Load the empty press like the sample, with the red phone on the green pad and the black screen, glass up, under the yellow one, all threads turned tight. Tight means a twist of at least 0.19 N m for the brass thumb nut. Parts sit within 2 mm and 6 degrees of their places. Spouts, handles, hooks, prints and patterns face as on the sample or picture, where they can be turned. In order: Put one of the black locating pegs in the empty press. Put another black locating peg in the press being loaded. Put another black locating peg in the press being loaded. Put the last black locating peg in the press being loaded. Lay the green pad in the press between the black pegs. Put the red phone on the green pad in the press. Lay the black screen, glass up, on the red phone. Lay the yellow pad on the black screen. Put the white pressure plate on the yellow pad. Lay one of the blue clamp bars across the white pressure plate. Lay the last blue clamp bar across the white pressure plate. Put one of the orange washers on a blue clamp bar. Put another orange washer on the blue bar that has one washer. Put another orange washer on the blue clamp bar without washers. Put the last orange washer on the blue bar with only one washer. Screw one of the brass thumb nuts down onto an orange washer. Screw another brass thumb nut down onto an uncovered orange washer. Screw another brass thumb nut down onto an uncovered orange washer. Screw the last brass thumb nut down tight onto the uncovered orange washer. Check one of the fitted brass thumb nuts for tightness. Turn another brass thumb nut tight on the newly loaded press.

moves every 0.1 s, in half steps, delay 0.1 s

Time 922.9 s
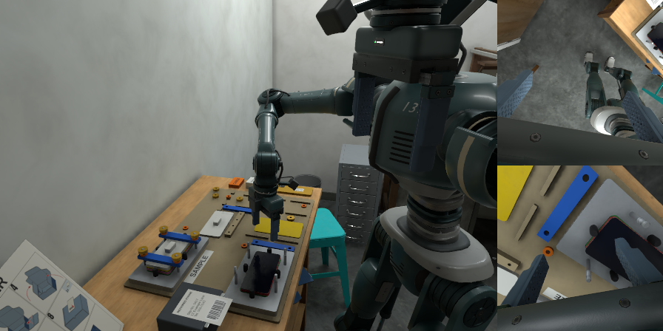C522 R507635458497600504547505412082e517556524 L539530340499600500481499598110e595510304

R524508611507572501500e565492578
R523508604507572501500e568494572
R522508596506570499500e567494561
R517506578503558498500
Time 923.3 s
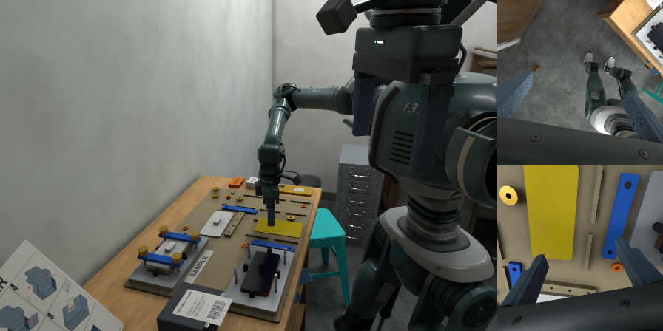C522 R512637481501600509494509401082e531555541 L539530340499600500481499598110e595511304

R511506556503538498500
R505504534503522498500
hold
hold
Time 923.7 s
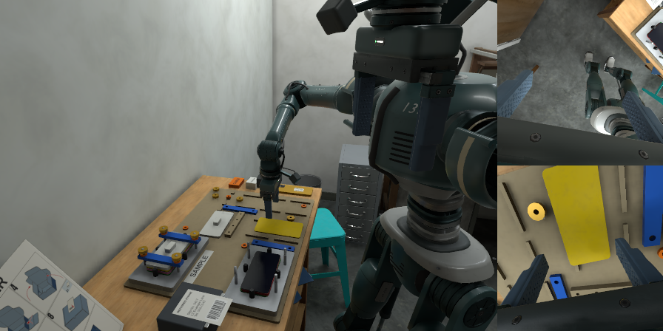C522 R514638492504599510469511406082e541554549 L539530340499600500481499598110e595511304

hold
R501516497501500502500
R502534495
R500550496501498502500
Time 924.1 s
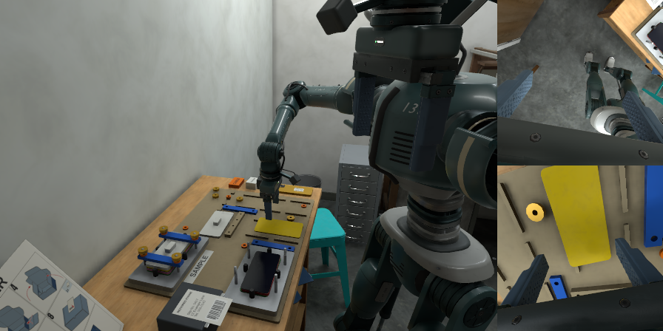C522 R514641492504599511469511406082e540555548 L539530340499600500481499598110e595511304

R499556498
R501554502
R502544503499500503500
R502532503
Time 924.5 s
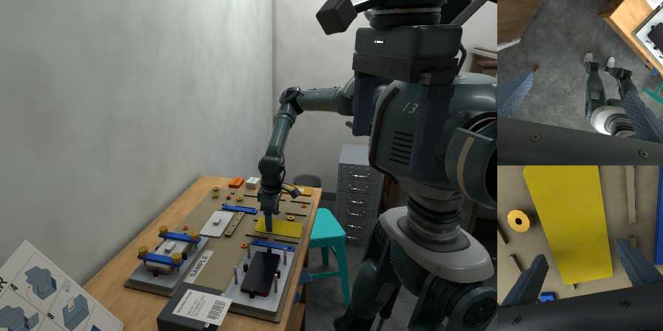C522 R514653492503599511469511406082e537560545 L539530340499600500481499598110e595511304

R501524502
R501514502
hold
R501504502502500499500
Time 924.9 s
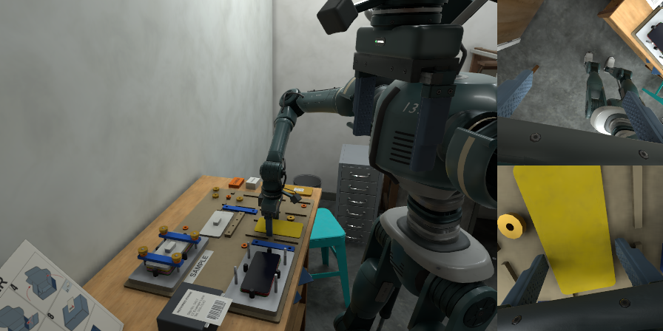C522 R514656492502599510469510405082e537561545 L539530340499600500481499598110e595511304

Re492498493
hold
hold
R500502500
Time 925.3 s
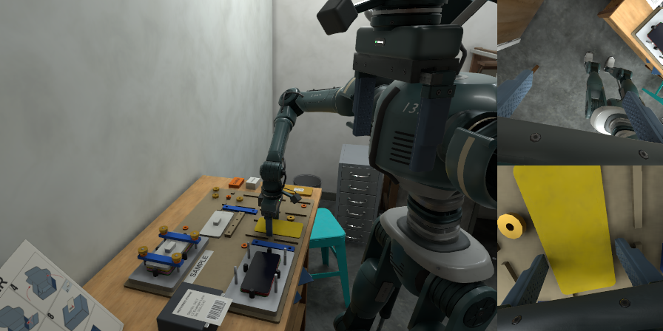C522 R514655492502599510469511405082e536560545 L539530340499600500481499598110e595511304

R500500500
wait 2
R500500500502500499484
hold
R500502500500500500500
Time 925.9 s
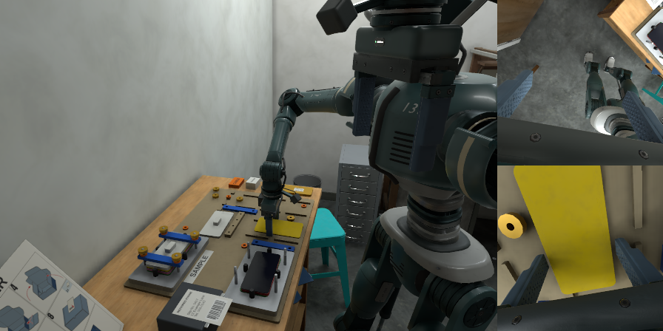C522 R514655492502599511469511406081e536561544 L539530340499600500481499598110e595511304

hold
hold
hold
hold
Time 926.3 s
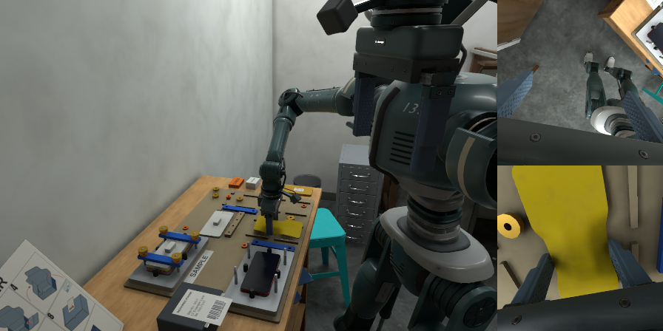C522 R514655491502599510469510405067e536560544 L539530340499600500481499598110e595511304

hold
R502484508
R501462506
R497444495502496499500
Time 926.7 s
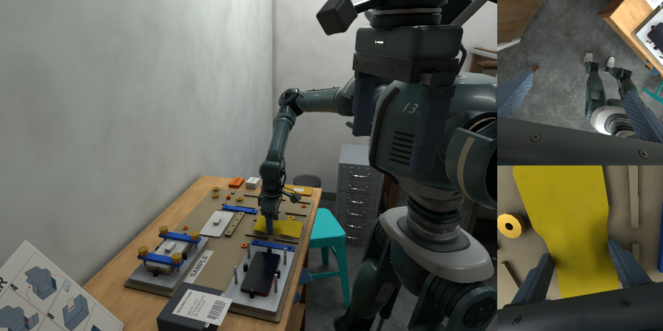C522 R514654492502599511469511405066e537560545 L539530340499600500481499598110e595511304

R496436481500490500500
R493440463498476501500
R487448441498460501500
R483460425497448499500e446488457
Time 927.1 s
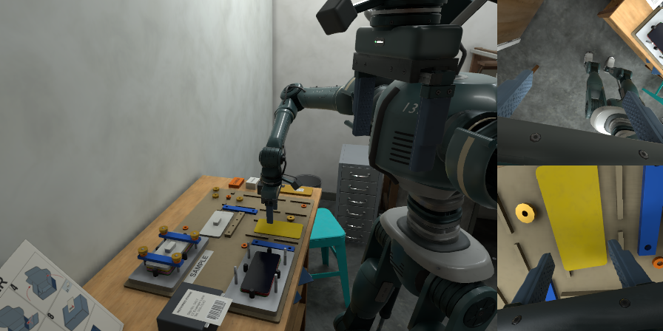C522 R513640486500599510482510402066e535556544 L539530340499600500481499598110e595511304

R481470414496442500500
R481480410496438500500
R482486407495438498500
R482492407496438498500
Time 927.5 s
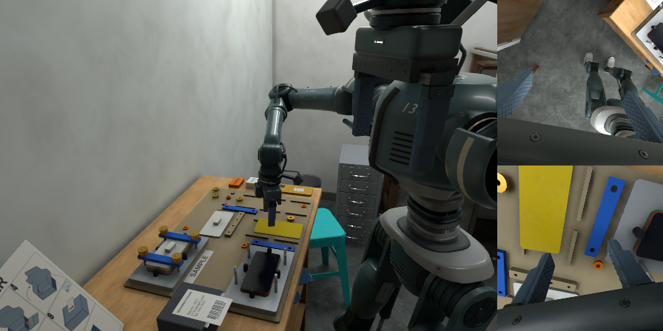C522 R509634470497600508520508402066e525555535 L539530340499600500481499598110e595511304

R482496407496438498500
R483500406496438498500e454498423
R484504408495438496500
R483508409495438496500
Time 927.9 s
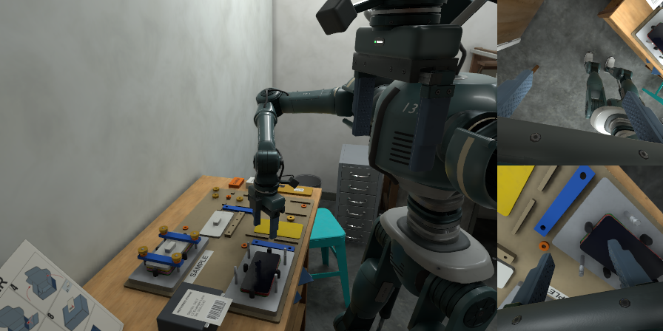C522 R506633450497600503561505421066e514555519 L539530340499600500481500598110e595511304

R483512413495440496500
R486516423498446497500
R489520437498454497500
R492522458497470499500
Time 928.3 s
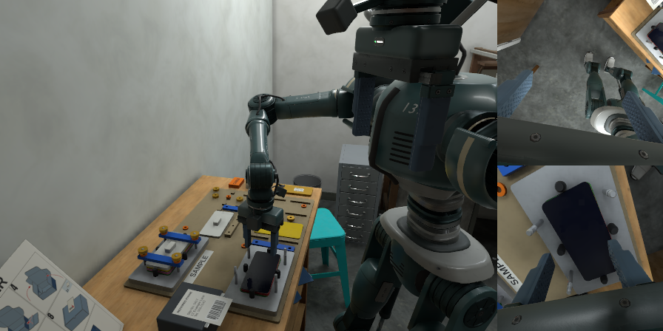C522 R502636429500600500591500459066e507558499 L539530340499600500481500598110e595511304

R497522479498484501500
R499514494
R499506498
hold
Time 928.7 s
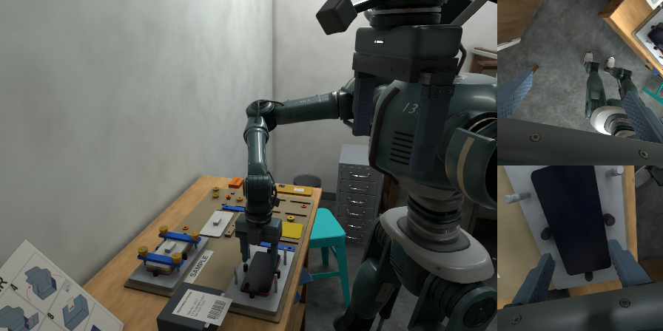C522 R501640425500600499595500469066e507560496 L539530340499600500481499598110e595511304

R500500500
R501498502500500500540
R504490519500508500540
R507480537500516500539
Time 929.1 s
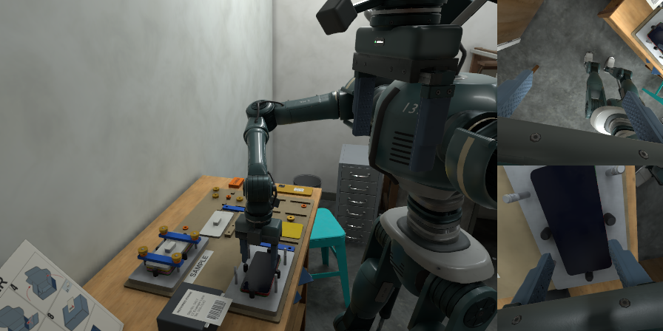C522 R501640425500600499595500469071e507560496 L539530340499600500481499598110e595511304

R513480564500530500500
R521484585500544500500e522482584
R524490599502554499500e531482591
R523492602503556501500
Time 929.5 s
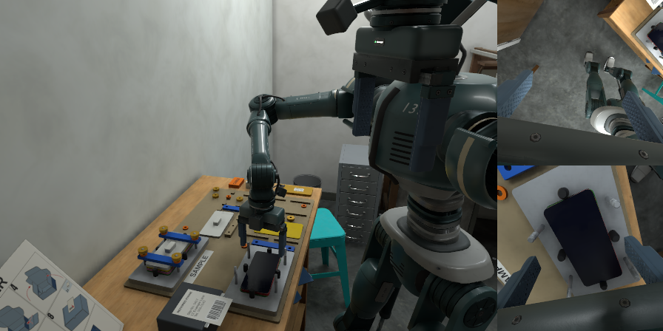C522 R505636440499600499584500445110e512556514 L539530340499600500481499598110e595511304

R524496604503558501500
R524498604503558501500
R524500604502556499500
R525500605502556499500
